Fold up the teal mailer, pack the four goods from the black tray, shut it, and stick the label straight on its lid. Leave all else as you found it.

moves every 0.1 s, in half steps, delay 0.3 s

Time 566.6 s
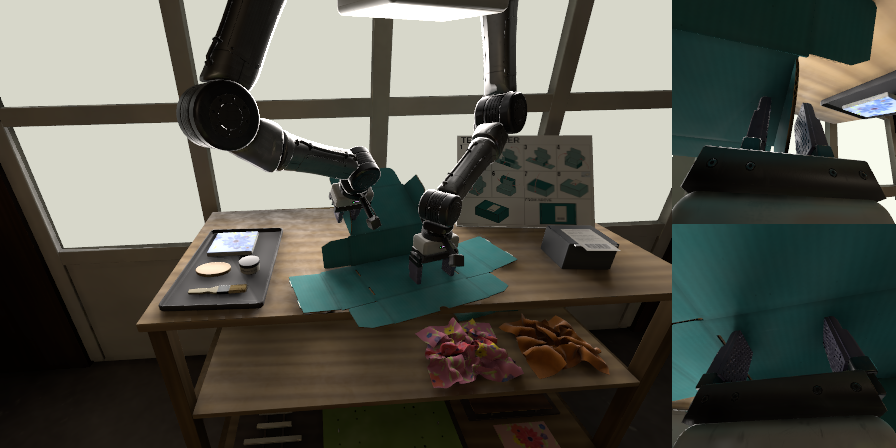C525 R557619425500600500406500465084e605530475 L504590455482585550406501465030e454516386

L454454447470500490500e434456486
L421488456459500484500e414450506
L411520469454502475500
L426554502462504470500
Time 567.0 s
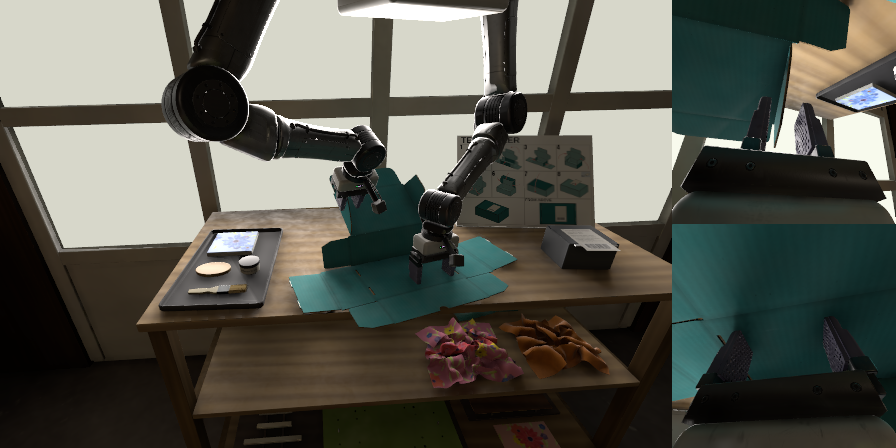C525 R557619425500600500406500465084e605530476 L505578447484588545406501465030e450511380

L451578530475504466500
L470588546484502466500
L474580545488502467500
L481558535492502474500
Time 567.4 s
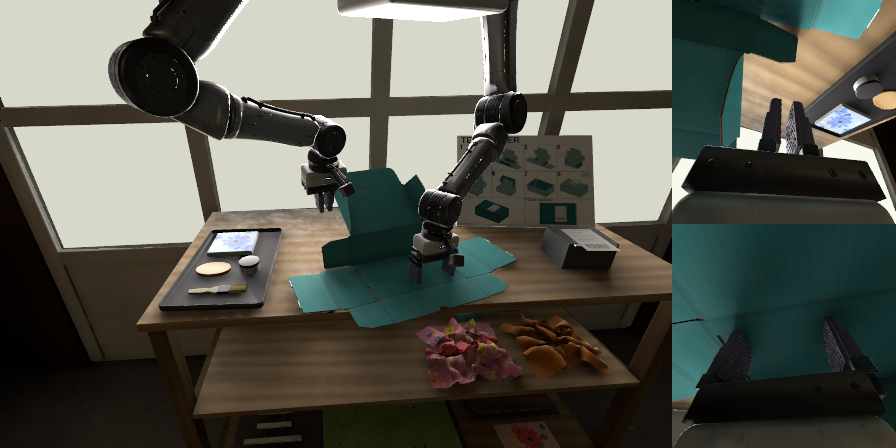C525 R557619425500600500406500465084e605530476 L490580441499598519406506466006e433502383

L486538522496500484500
L494518508497500494500
L499506501499500499500
hold
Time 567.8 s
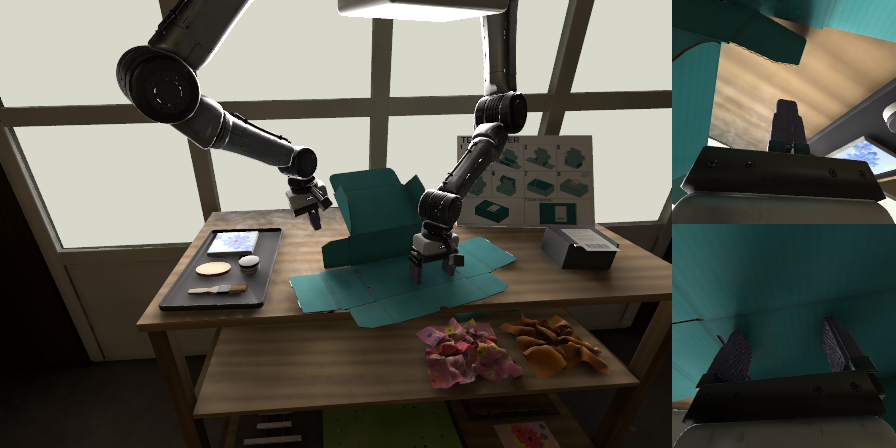C525 R557619425500600500406500465084e605530475 L485596450521597511409524467000e429505395

hold
L497500497
hold
L496500496
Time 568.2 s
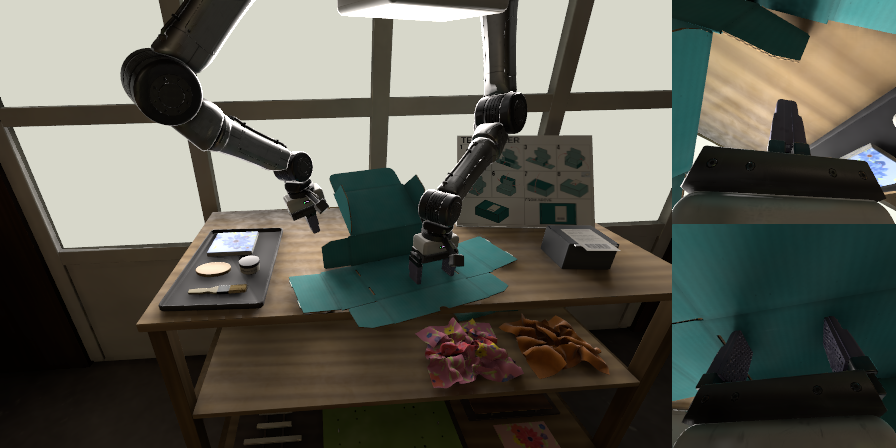C525 R557619425500600500406500465084e605530475 L484599451524597510410526466000e429506397

L497500494
hold
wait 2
L503514494
L510530487
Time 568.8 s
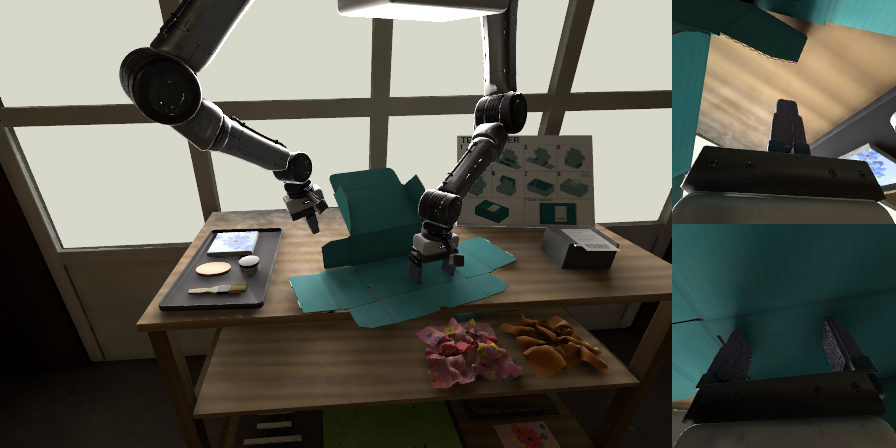C525 R557619425500600500406500465084e605530476 L484599451524597510410526466000e429506396

L523556472499502499500e527524507
L532568461
L536552443
L539524426
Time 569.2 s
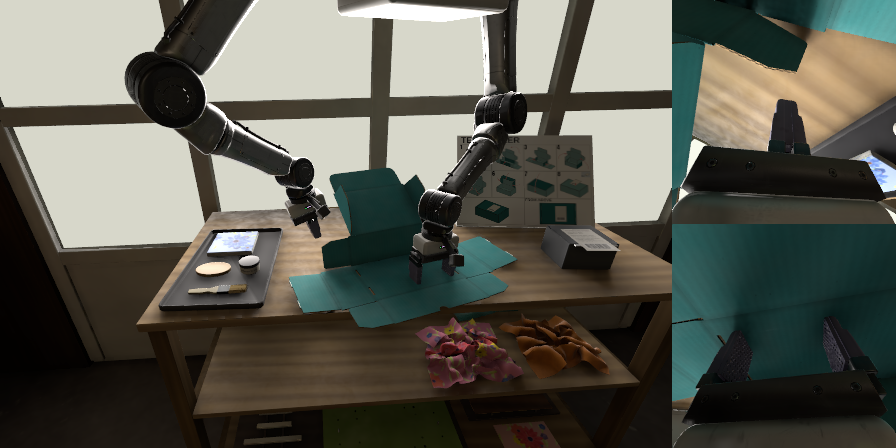C525 R557619425500600500406500465084e605530475 L486603449524597509410526466000e431507396

L542506420
L548500429
L556498443
L561500457
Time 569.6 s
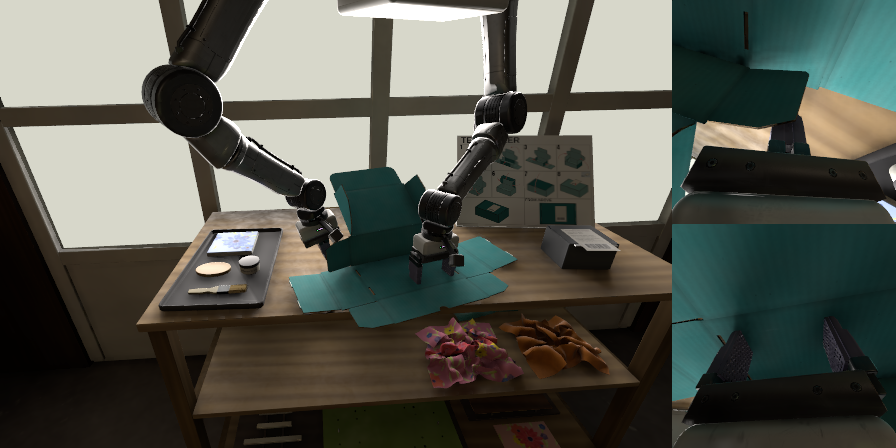C525 R557619425500600500406500465084e605530475 L494612437525596509409526467000e438511393

L564500474e540516486
L562502490
L558504508
L551506521
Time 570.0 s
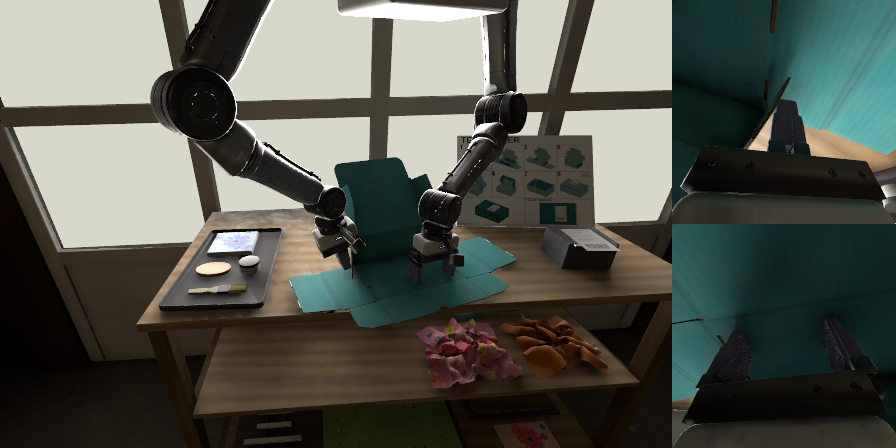C525 R557619425500600500406500465084e605530475 L506612427525596509409526467000e446512385

L535506533
L523504541
L511504540
L502502534
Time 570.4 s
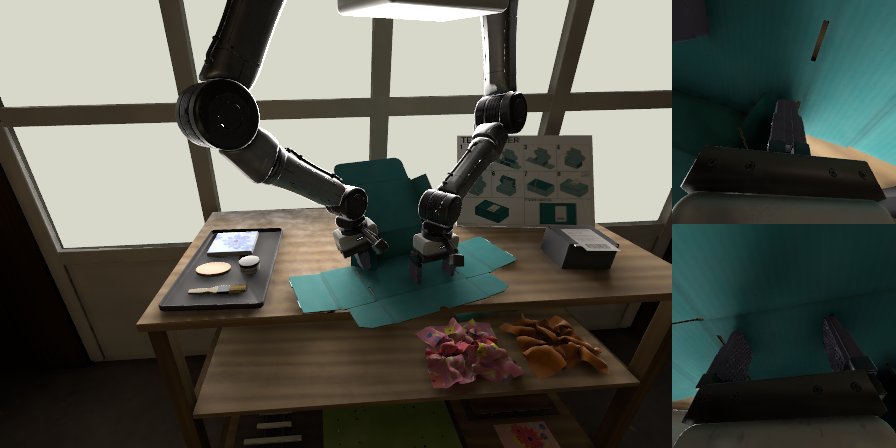C525 R557619425500600500406500465084e605530476 L517613429525597509410526466000e454516385

L497500520
hold
hold
L496500499
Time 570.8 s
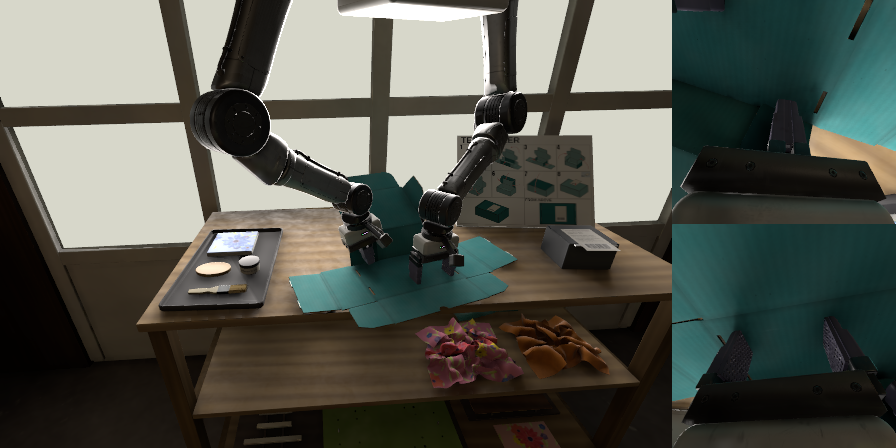C525 R557619425500600500406500465084e605530475 L519613437525597509409526467000e457520390

L495498486
L492498469
L478496452
L460494444
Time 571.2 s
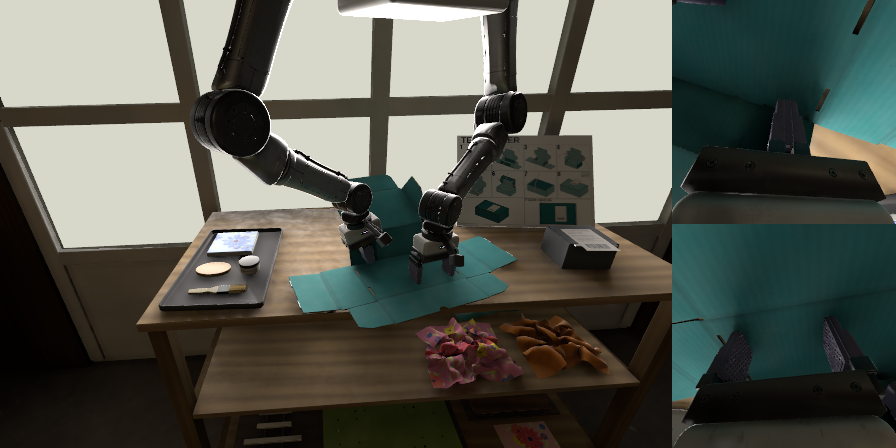C525 R557619425500600501406500465084e605530475 L519613437525596509410526467000e457520391

L436494445e449464474
R500518503 L423494447
R497502506500500500500 L442494426
R493486515499500499500 L480490396500502500500
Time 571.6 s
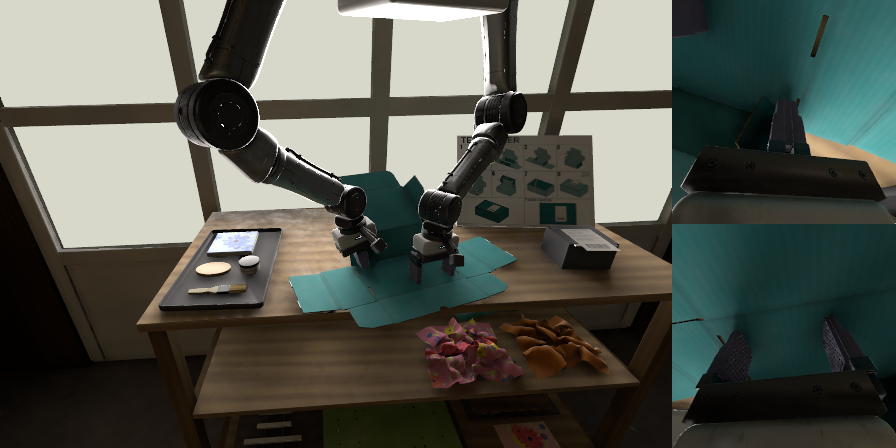C525 R557619425500600500406500465084e605530475 L514612427525596509409526467000e454516385

R479482553493500496500e504502550 L520488377501508501500
R470488590489500494500e499502576 L541488376501520504500
R469502591489500497500e493502571 L554492395504548507500
R479512562492500497500 L559496415505576511500
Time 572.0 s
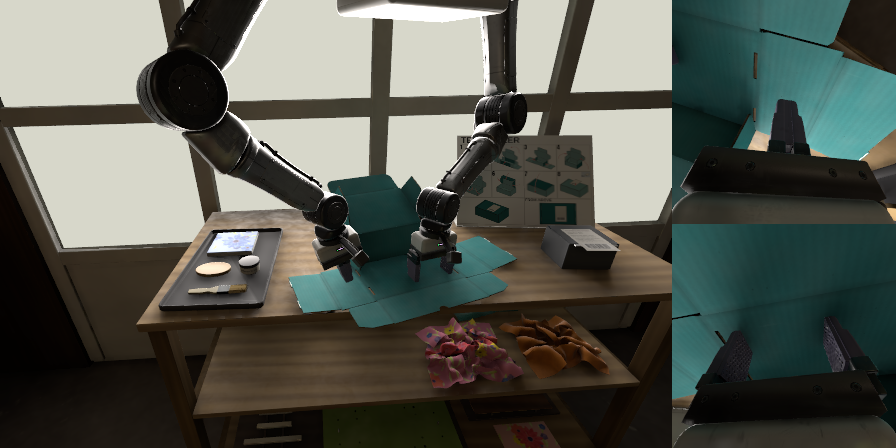C525 R556617427501600499406500465085e606530477 L505610410525597509409526468000e446508377

R490514527 L556500437505592514500
R497514511 L550502457507596516500e521534530
R499512501 L544504471507598516500e522538537
R501514501 L546504475507600516500e531540537
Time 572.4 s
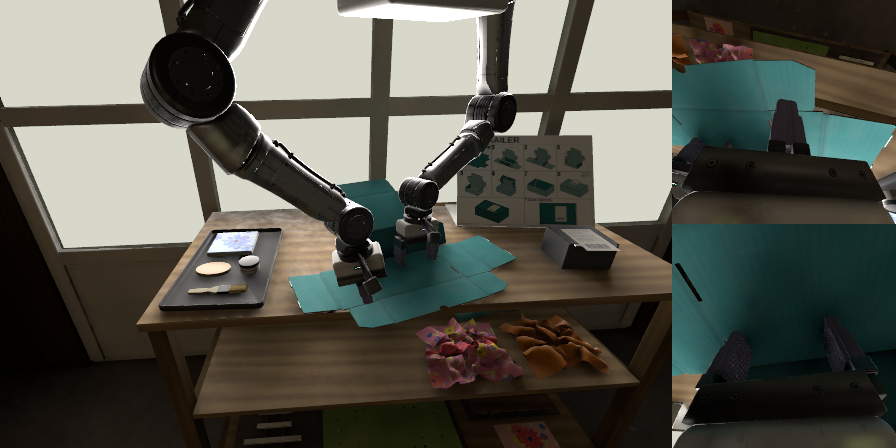C525 R551618442503600492406501465085e605531489 L516609390521598503402521506000e452505369

R501518501 L558504480507598516500e549542536
R501522501 L575506488508592514500e566546536
L600508506505570511500
R501522501 L616508521501544507500
